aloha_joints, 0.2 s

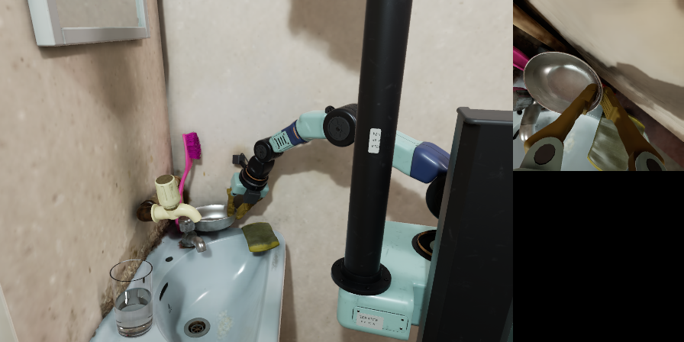R joints -68 60 62 1 28 35, 247 467 898, 18 46 -87, 56 -77 -30, 5. Torso joints 734. Camera -567 143 1351, 89 29 -36, 30 -95 -1
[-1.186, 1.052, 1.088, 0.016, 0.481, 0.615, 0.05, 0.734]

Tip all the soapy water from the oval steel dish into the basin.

[-1.178, 0.889, 1.335, -0.016, 0.397, 0.668, 0.00, 0.734]
